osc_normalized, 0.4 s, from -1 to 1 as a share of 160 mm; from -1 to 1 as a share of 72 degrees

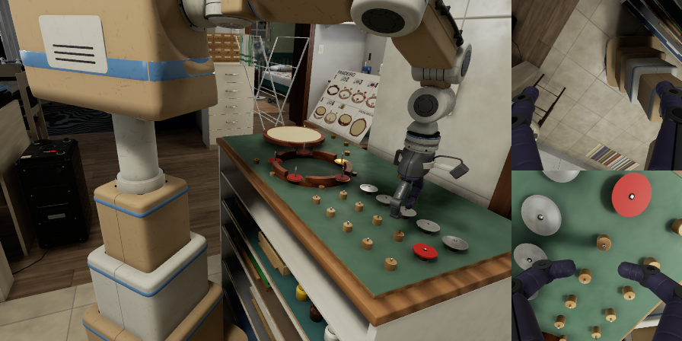R 126 -647 951, 1 1 -100, -96 28 0, 42, tips 0 -29 130, 0 29 131. L 293 339 1244, 0 0 -100, 0 -100 0, 126, tips 0 75 146, 0 -74 147. Base. Camera -533 -633 1290, 81 43 -40, 47 -88 3

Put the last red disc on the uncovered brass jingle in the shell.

[-0.289, -0.279, -0.114, -0.001, 0.001, -0.019, 0.33, 0.000, 0.000, 0.000, 0.000, 0.000, 0.000, 0.002, -0.001, -0.001, 0.000, 0.000, 0.000, -1.00, 0.000, 0.000, 0.000, 0.000, 0.000, 0.000, 0.000, 0.000, 0.000]
